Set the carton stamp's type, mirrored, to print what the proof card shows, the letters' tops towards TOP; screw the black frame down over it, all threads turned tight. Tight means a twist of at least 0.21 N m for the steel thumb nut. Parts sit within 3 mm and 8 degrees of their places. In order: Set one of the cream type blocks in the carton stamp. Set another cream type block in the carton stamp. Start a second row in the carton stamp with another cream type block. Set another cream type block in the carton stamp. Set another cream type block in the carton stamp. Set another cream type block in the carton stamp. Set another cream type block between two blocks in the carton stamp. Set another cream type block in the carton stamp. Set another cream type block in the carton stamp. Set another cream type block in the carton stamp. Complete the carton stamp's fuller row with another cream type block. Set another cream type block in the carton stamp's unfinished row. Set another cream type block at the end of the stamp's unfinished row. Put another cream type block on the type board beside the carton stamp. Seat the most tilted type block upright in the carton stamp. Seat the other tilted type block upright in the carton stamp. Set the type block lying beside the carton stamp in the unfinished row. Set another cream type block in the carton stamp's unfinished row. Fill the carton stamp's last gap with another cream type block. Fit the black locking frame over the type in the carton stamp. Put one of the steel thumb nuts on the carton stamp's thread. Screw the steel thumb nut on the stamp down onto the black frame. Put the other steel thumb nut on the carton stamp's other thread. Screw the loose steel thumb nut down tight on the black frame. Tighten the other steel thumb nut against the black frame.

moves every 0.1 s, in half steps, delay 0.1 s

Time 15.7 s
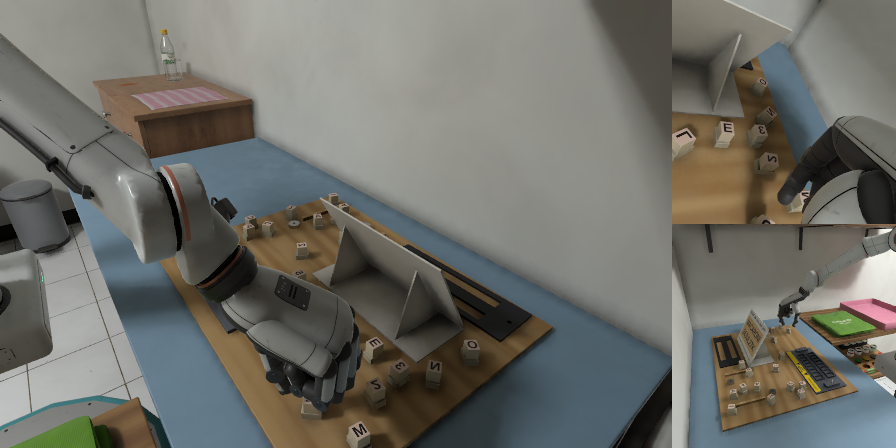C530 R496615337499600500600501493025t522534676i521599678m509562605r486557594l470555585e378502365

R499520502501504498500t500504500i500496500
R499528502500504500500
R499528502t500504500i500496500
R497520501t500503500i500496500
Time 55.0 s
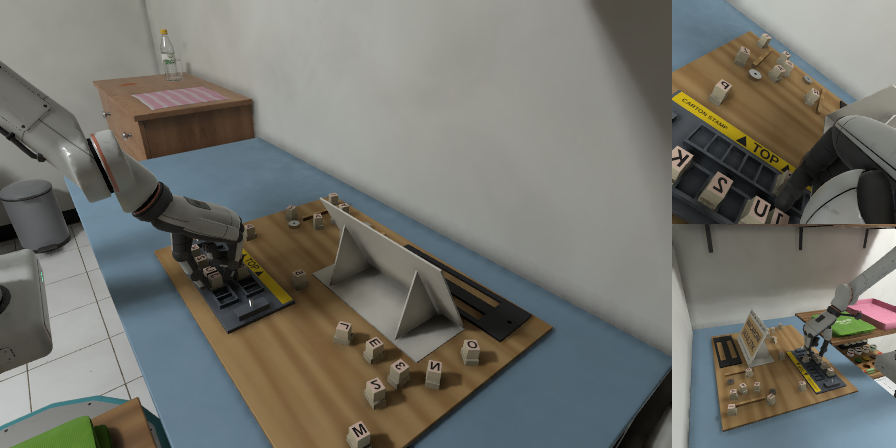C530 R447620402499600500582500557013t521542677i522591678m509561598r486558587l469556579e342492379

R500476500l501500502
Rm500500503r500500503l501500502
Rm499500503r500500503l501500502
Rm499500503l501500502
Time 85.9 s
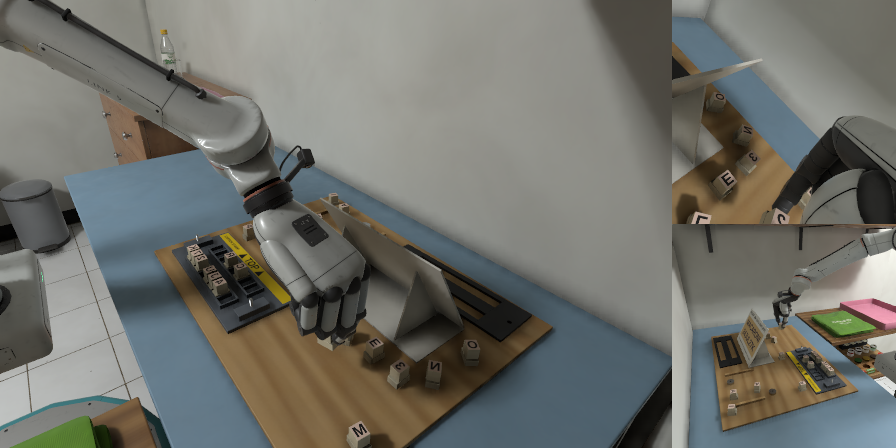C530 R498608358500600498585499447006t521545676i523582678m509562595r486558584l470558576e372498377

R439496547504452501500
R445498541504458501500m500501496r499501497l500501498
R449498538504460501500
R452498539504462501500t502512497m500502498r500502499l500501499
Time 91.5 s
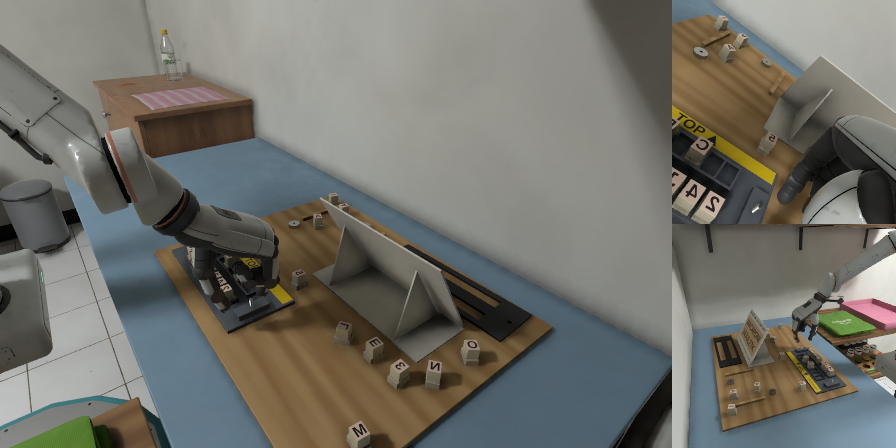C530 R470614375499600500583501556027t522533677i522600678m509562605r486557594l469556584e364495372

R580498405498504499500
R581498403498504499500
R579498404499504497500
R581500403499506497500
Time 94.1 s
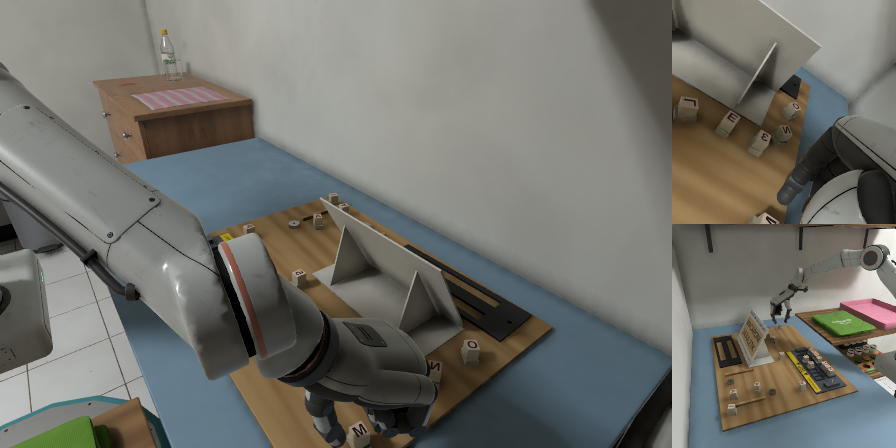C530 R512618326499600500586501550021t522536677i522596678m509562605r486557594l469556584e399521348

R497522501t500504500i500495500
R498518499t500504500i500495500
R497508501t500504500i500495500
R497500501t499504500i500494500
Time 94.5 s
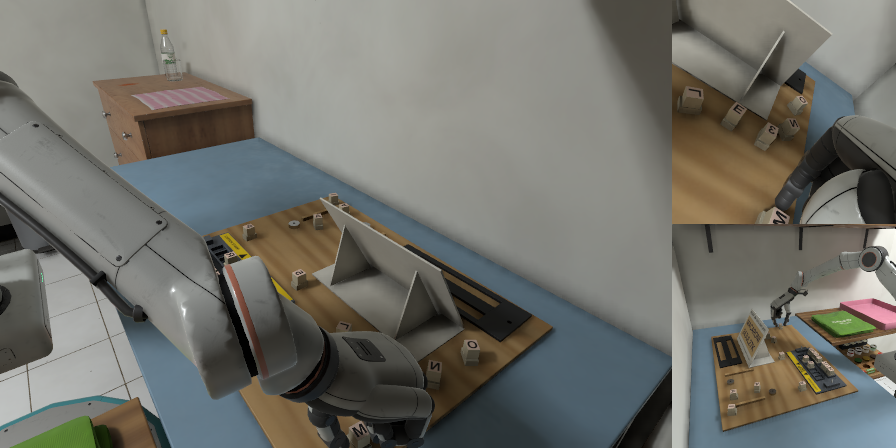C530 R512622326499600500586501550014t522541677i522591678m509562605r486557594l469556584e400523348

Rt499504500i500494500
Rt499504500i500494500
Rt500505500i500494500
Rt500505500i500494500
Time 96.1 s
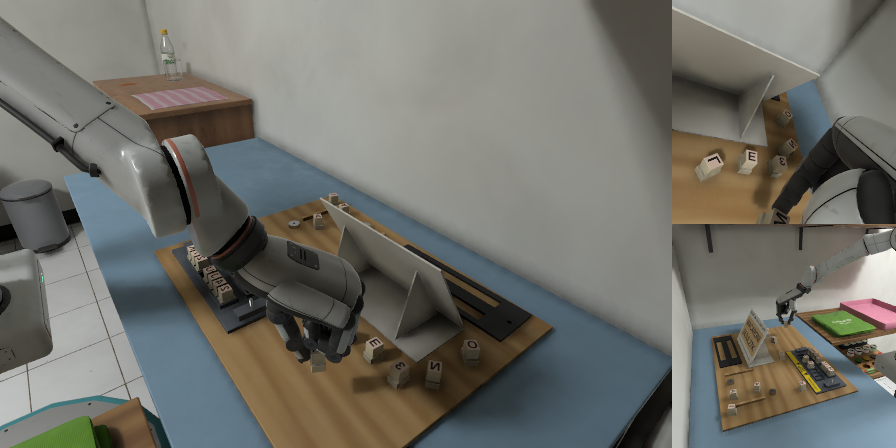C530 R496609350500600500600500505004t521547676i523582678m509562593r486558583l469559575e374499368

R469498552499526502500m500501497r500501497l500501497
R471498547499524502500m500502498r499502498
R472500543499524502500
R472500543499522502500
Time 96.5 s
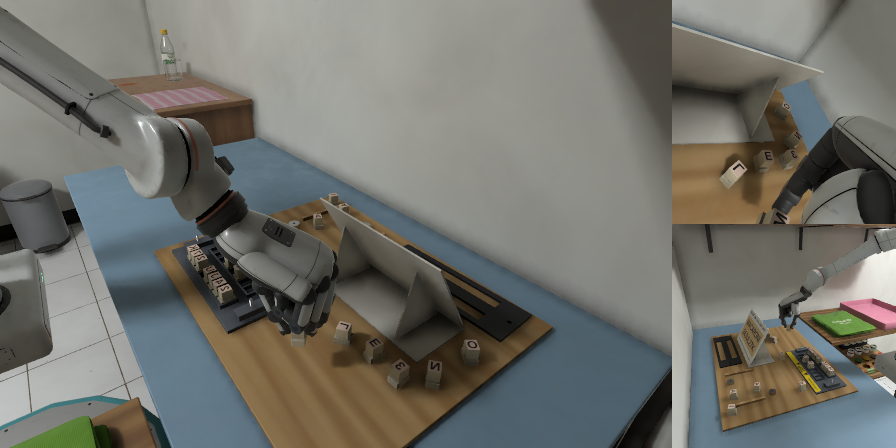C530 R490609360500600500599500485005t521547676i523582678m510564590r486560579l469560572e366496374

R472498543499522502500
R472498545499524502500
R470500548500528500500
R466500553502532501500
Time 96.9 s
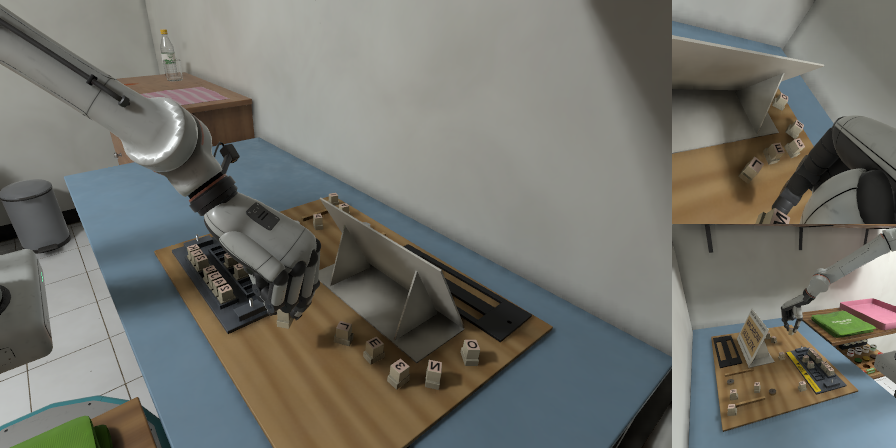C530 R484609370500600499594499467005t521547676i523582678m510564590r486560579l469560572e361494378

R461498562501536503500
R453498576499542502500
R445500586499548502500
R444498588499550502500
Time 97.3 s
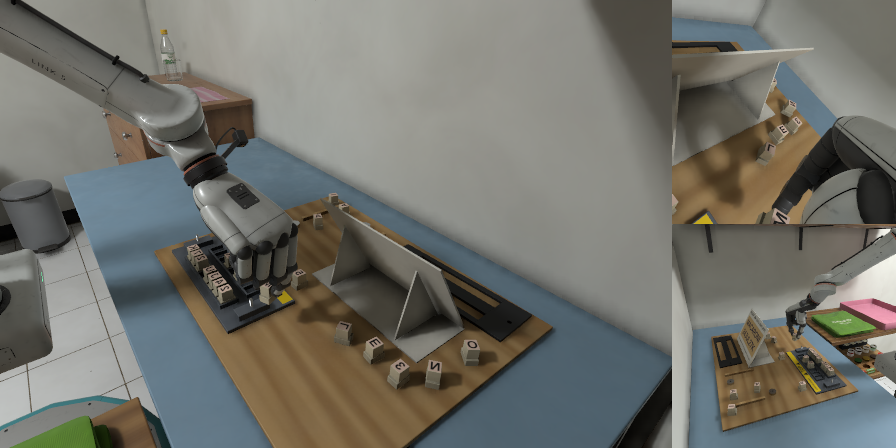C530 R474608385501600499579499439005t521547676i523582678m510564590r486560579l469560572e356493383

R446502582499548502500
R461510560501534503500
R476516538500520504500
R488514515
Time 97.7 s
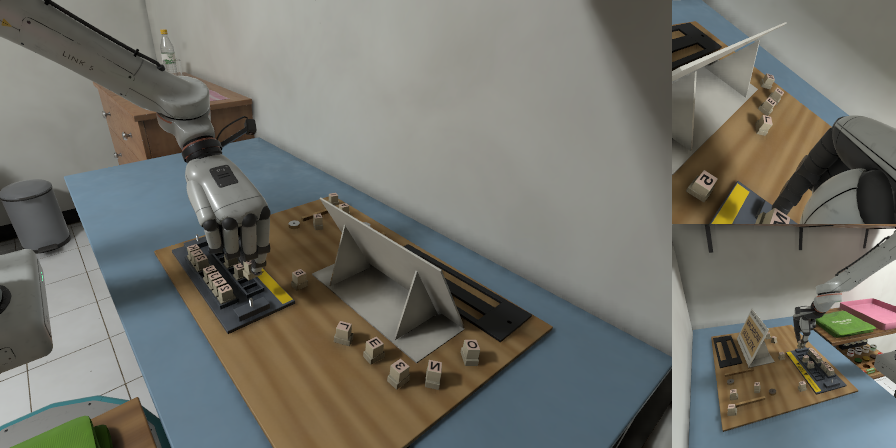C530 R466610399502600498560497420005t521547676i523582678m510564590r486560579l469560572e359494387

R496506505503502503500
R498500499
R499498497501500503500
hold
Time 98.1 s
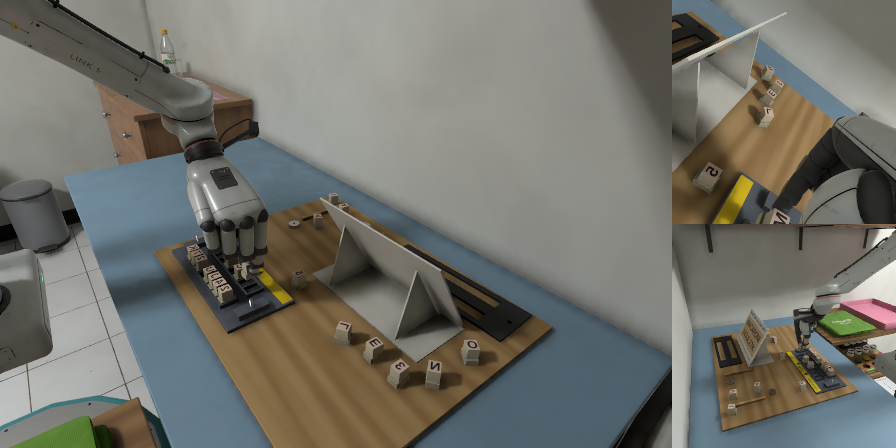C530 R465611399501600499560499420005t521547676i523582678m510564590r486560579l469560572e360494388

hold
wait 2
R499500497
hold
hold
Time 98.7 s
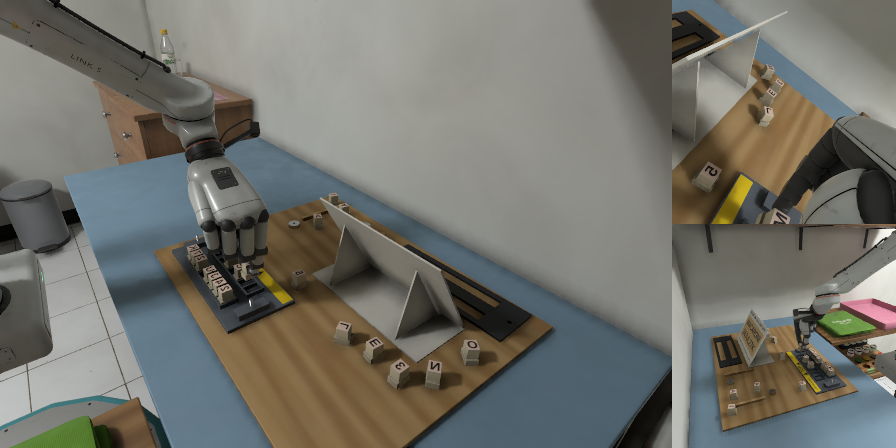C530 R465611399500600499560499420005t521547676i523582678m510564590r486560579l469560572e360494388

R500500500
hold
hold
R498512499500504500500
R500526500500506500500
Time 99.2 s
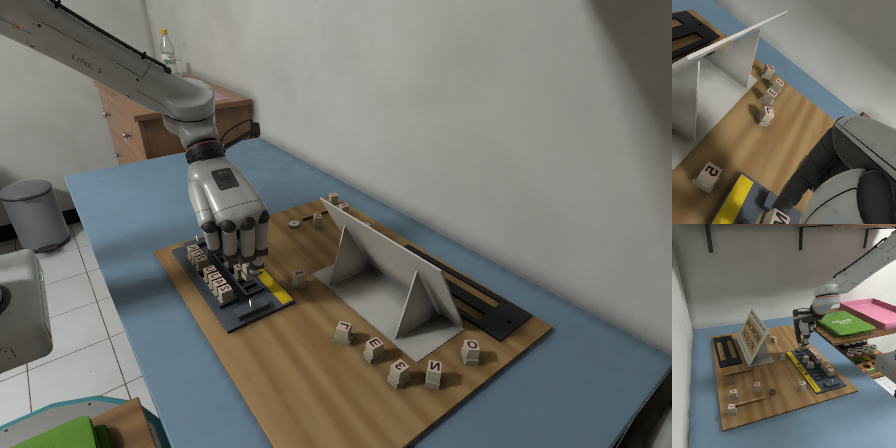C530 R465611399500600499559499419005t521547676i523582678m510564590r486560579l469560572e361495388

R500532500
R500526500
R498522499
R498516499
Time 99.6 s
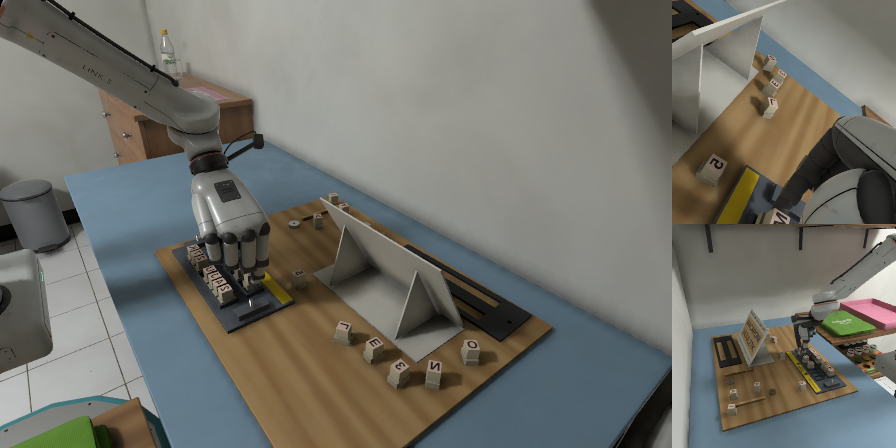C530 R465618399500600499557499418005t521547676i523582678m510564590r486560579l469560572e365496390

R498512499
R499510497
hold
hold
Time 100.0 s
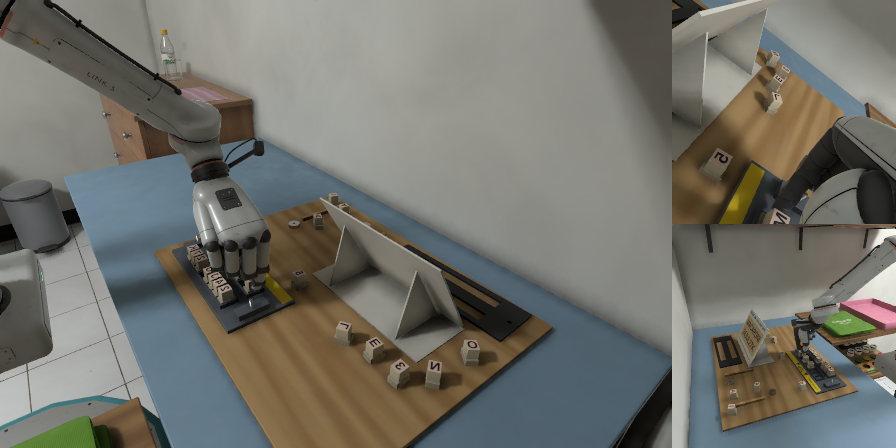C530 R465620399500600499558499418005t521547676i523582678m510564590r486560579l469560572e366496390

hold
Rt501506498i501494498
Rt499500500i500500501
Rt500499500i500501500
Rt500499500i500502500
Rt500498500i499502499
Rt500498500i499503500
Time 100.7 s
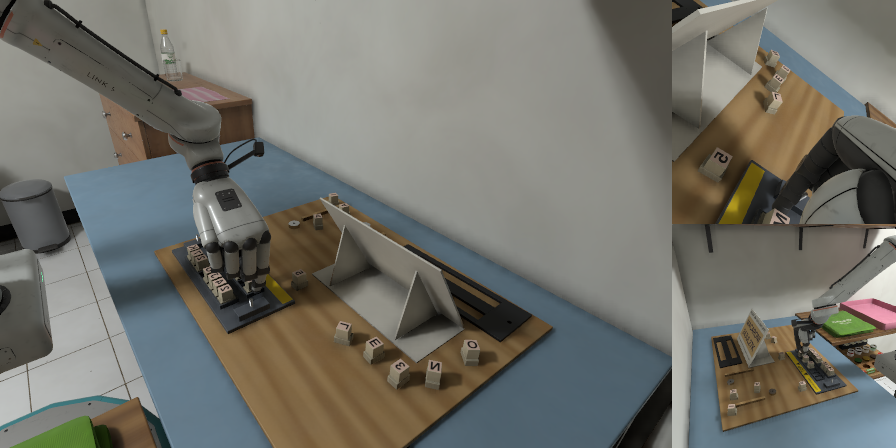C530 R465620399500600499557499418009t521544677i523584678m510564589r486560579l469560572e366496390

Rt500497500i499503500
Ri500503500m500500501r500500501l500500501
Rt500501500i499504500m500501505r500497504l500499502
Rm499498509r500498508l501497507
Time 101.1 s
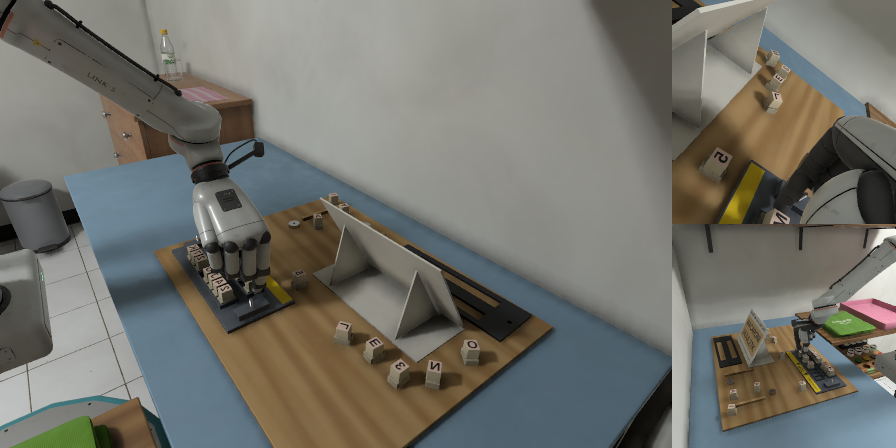C530 R465620399500600499557499418013t521542677i522587678m510564591r486559581l468559573e366496390

R500490500m499499506r500499506l501498505
R500474500m500496507r500499504l501498507
R498470499m500498506r500500503l501499506
R498484499r500500503l501498504
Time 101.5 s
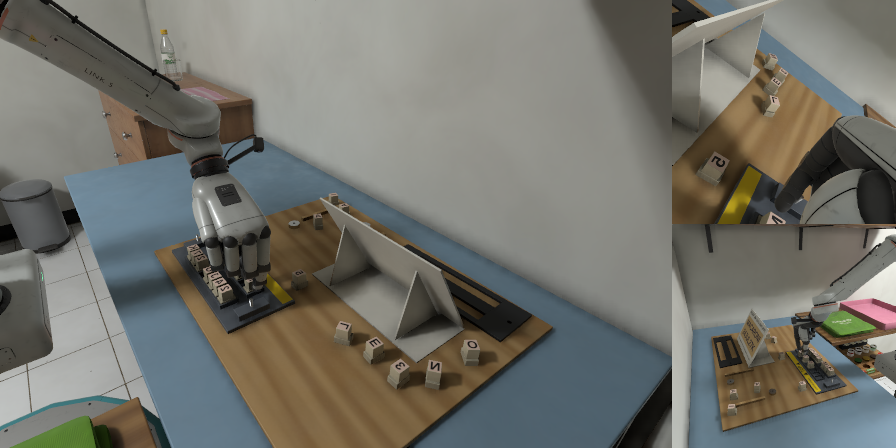C530 R465616399500600499557499418011t521543677i521590678m509560600r486557588l469556581e363495389

Rm500500503r500500503l500500503
Rm500501502r500500503l501500502
Rm500501502r500500503
R504492495t500494500i500505500m499501502r500500503l501500501
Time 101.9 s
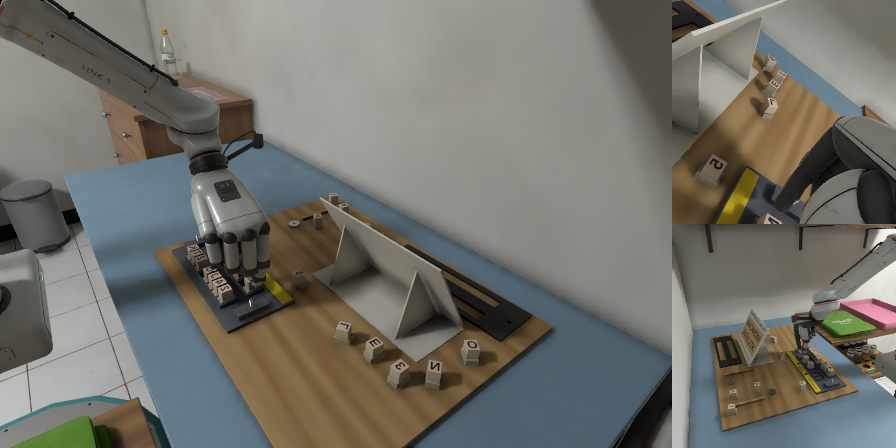C530 R465616399500600499557499418011t521543677i521590678m509561604r486557592l470556584e363495389

R514480491501496498500t500490500i500509500m499501502
R535478477501486498500
R559488459500474500500
R578498445500468500500i500502500
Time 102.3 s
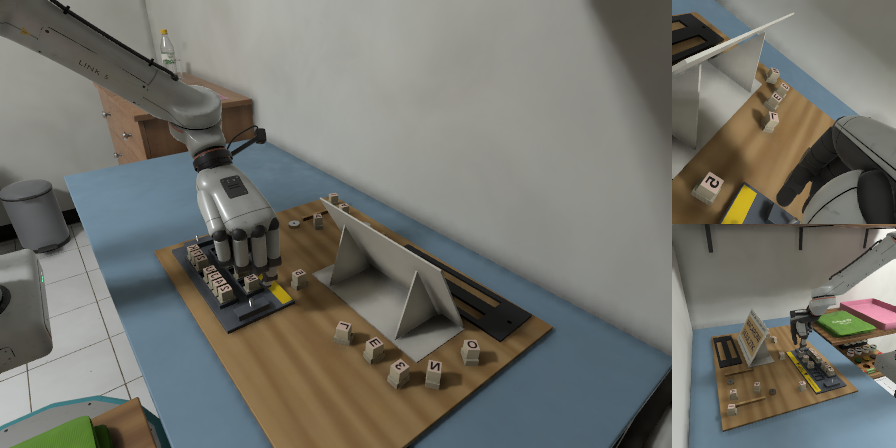C530 R473613394500600499566499425025t521534677i522598678m509562606r486557594l470556585e364495387

R589500436501464498500
R593500433501462498500
R595498434499462497500i499501500
R589496436500464496500
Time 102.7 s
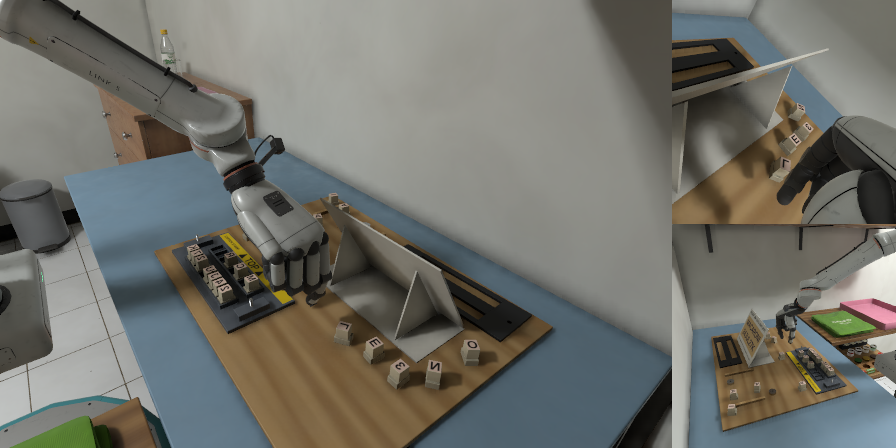C530 R493614381498600499584501446026t521533677i522599678m509562606r486557594l470556585e374499383

R583496442500466496500
R563504454500474496500
R539514472500486496500
R516516487501494496500
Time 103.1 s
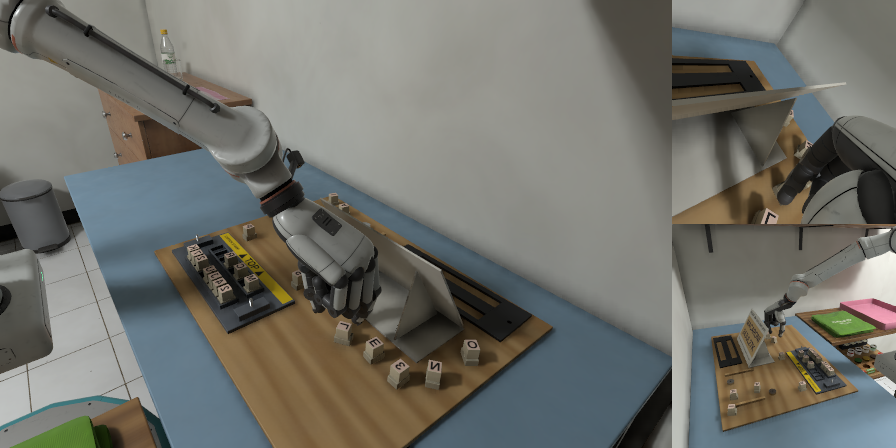C530 R507615371498600499593501464026t521533677i522599678m509562606r486557594l470556585e384503379

R504508495501498496500
hold
hold
hold
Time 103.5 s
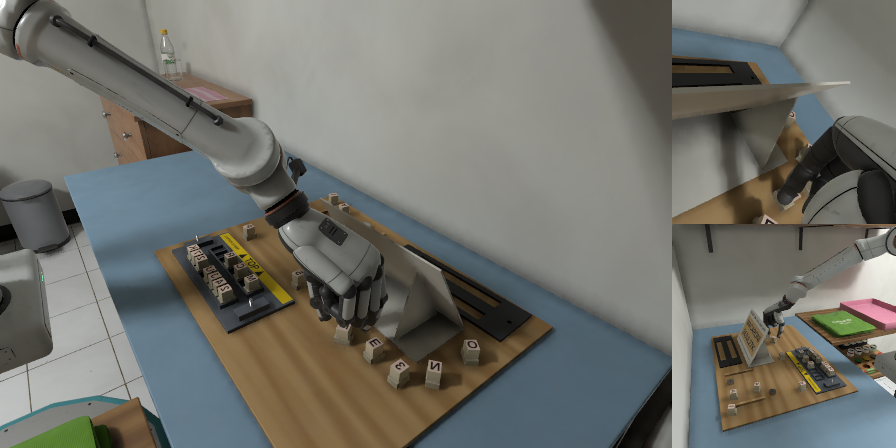C530 R508616370500600500593500465026t521533677i522599678m509562606r486557594l470556585e384504378

R497498501
hold
R497496503
hold
hold
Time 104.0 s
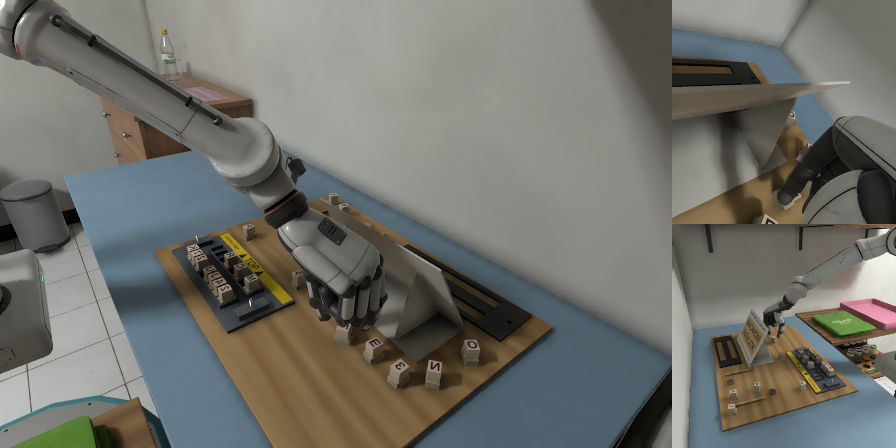C530 R508616371500600500593500464026t521533677i522599678m509562606r486557594l470556585e384503378

hold
R498510499t500505500i500495500
R498524499500498500500
R498528499t500505500i500494500
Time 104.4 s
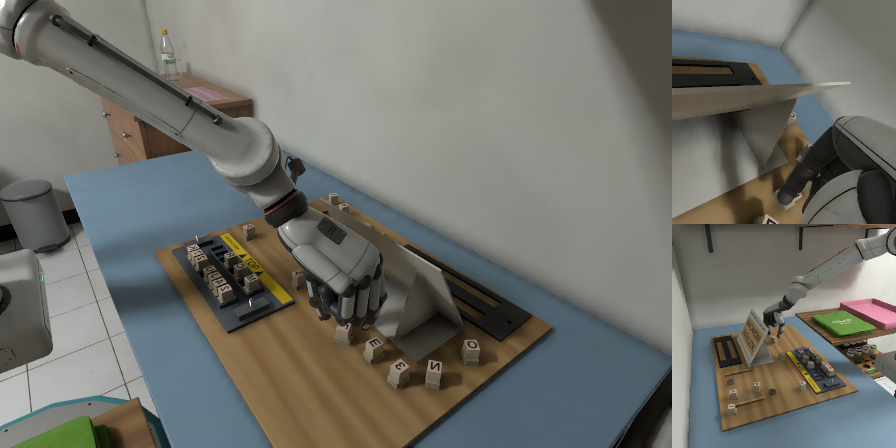C530 R508618371500600500594500465023t521536677i522597678m509562606r486557594l470556585e385504378

R498522499t500504500i500494500
R497510501t500504500i500494500
Rt500504500i500494500
Rt500504500i500494500
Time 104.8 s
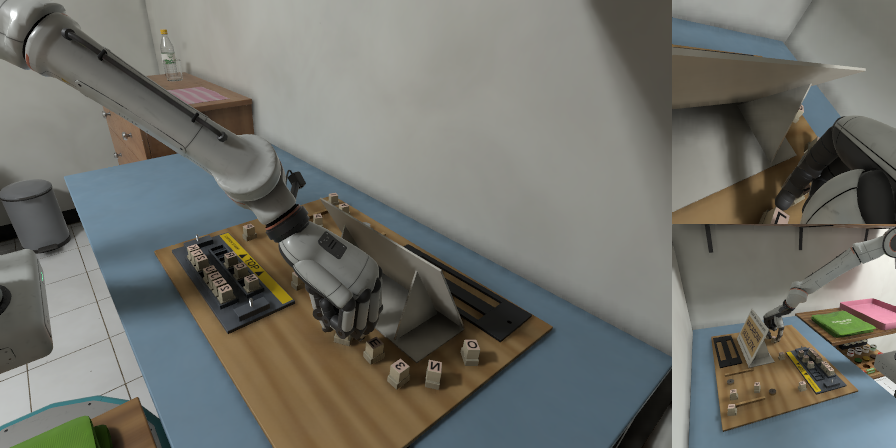C530 R508622371500600500594500465014t521541677i522590678m509562606r486557594l470556585e387505378

Rt500504500i500494500
R498500499t500504500i501494500
R498498499t500504500i501493500
R498494499t500502499i500496499
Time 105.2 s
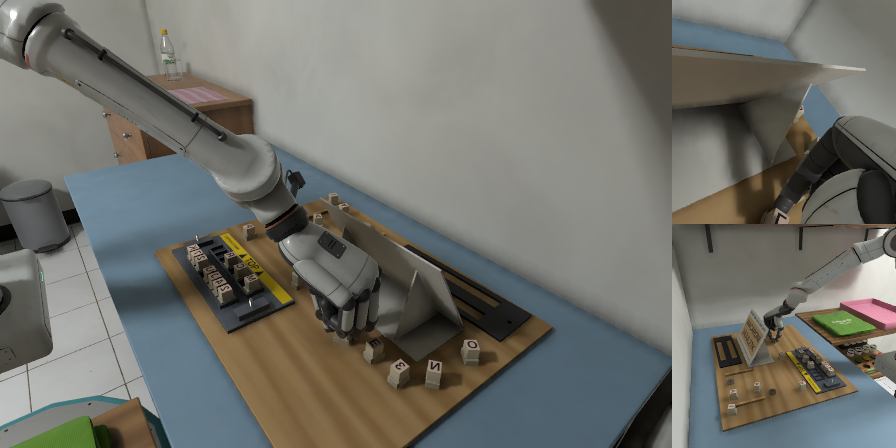C530 R508622371500600500594500465007t522545677i523584679m509562606r486557594l470556585e387505378

R498486499t501507498i501492497m500500497r500500498l500500497
R496468500500502500500t501512496i502489495m500499495r500500496l501500496
R490450505500506500500t501514496i502489496m500500495r500500496
R472442517500522500500i502488496m500500495r500500496l501501496
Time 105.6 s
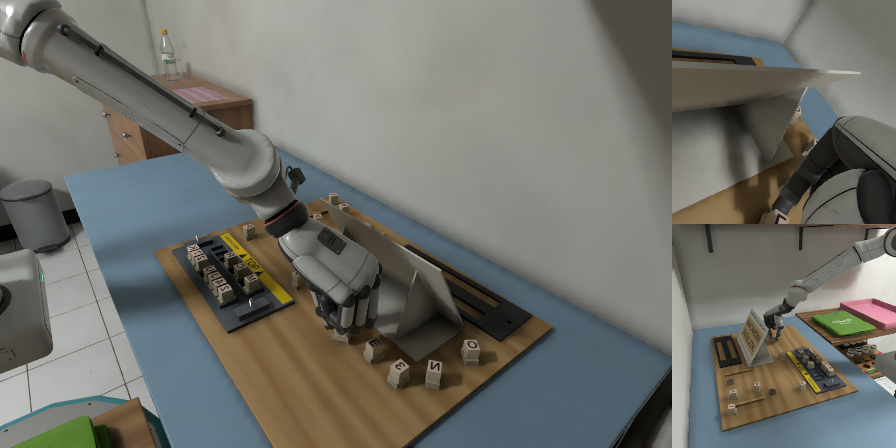C530 R508618371500600500593500464006t522545676i523582678m509562602r486557591l470556582e383503379

R453446527500540500500m500500495r500500496l501501496
R439466536497554501500r500500496
R433486540497560501500m500500496r500501496l500501497
R429498543499562502500m500500496r500501496l500501497
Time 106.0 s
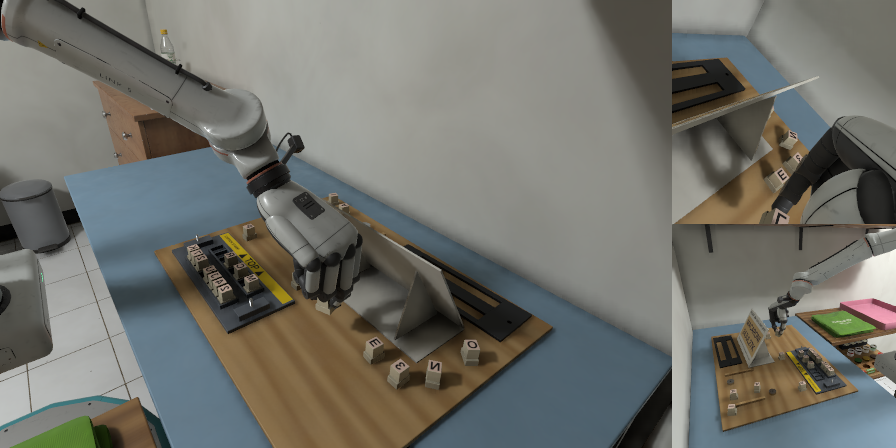C530 R497608377501600500577499436005t521546676i523583678m509562597r486557586l470557578e375499384

R430500541499564502500
R427502542499564504500m500500496r499501496l500501497
R429502543500562504500
R430502541500562504500m500501497r499502498l500501498
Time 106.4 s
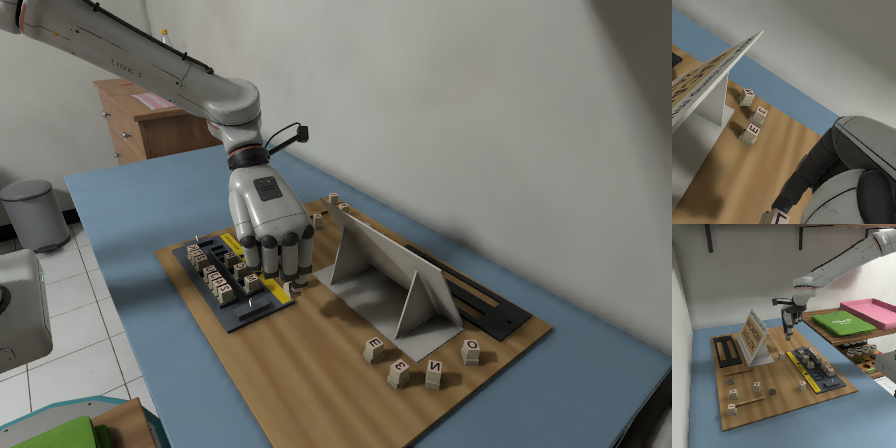C530 R482608386503600499539498408005t521546676i523583678m509562592r486558581l470558574e374499389

R430502541500562504500
R427500542500564504500t502513497m500502498r500502499l500501499
R427500542500564504500
R428502541502564505500
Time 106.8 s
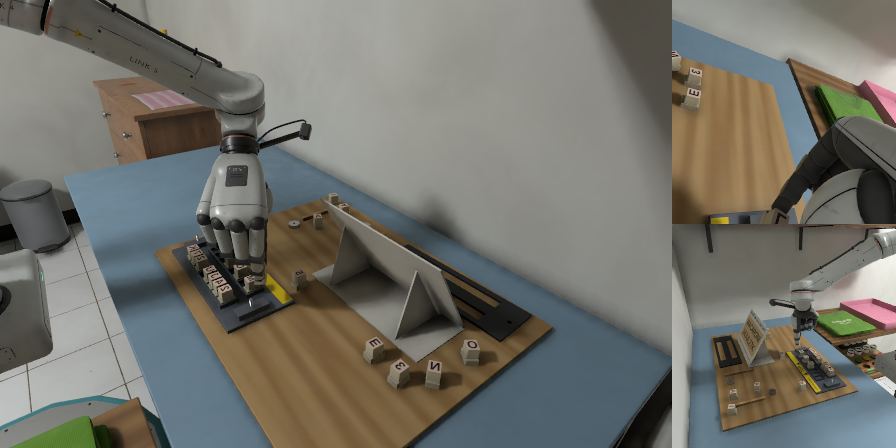C530 R467608395503600498492499400006t522546676i523583678m509564590r486560580l469559572e377501394

R428502541502564505500
R430502541500562504500
R429500543501562503500
R431502539501560503500
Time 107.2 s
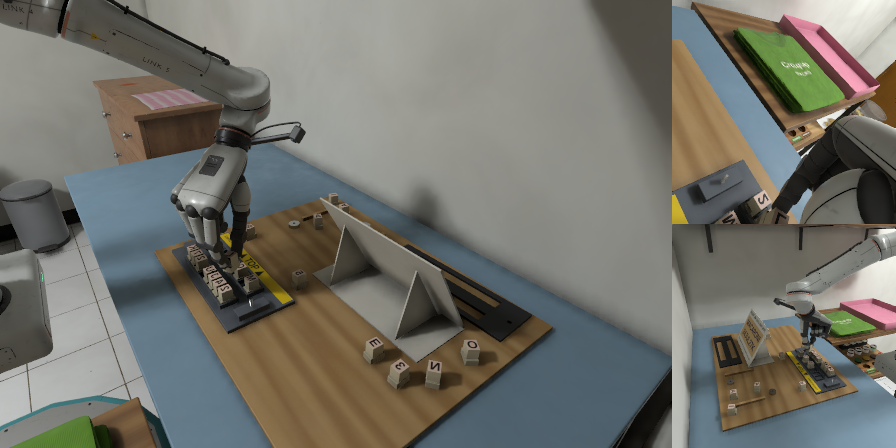C530 R452608404502600498447499415006t522546676i523583678m509565589r486560580l469560572e378502397

R437502533503554503500
R456510526503540503500
R473514513503524503500
R488512504
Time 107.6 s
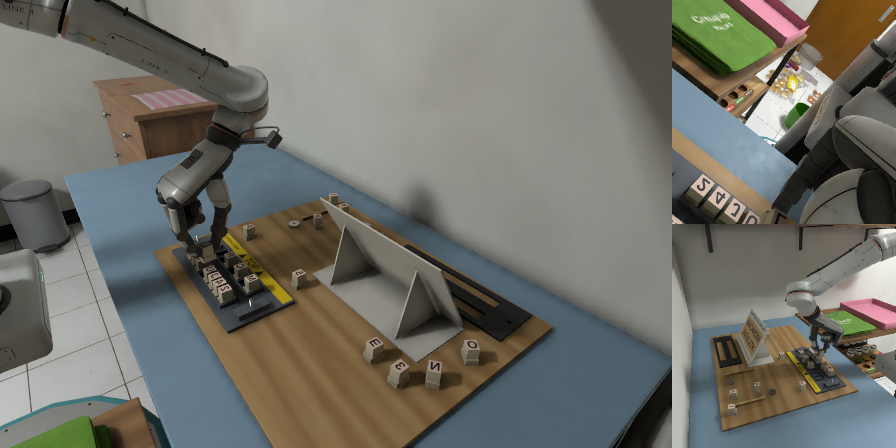C530 R440610411502600498421500438006t522546676i523583678m509565589r486560580l469560572e378502397

R496504500501504503500
hold
hold
R499498497
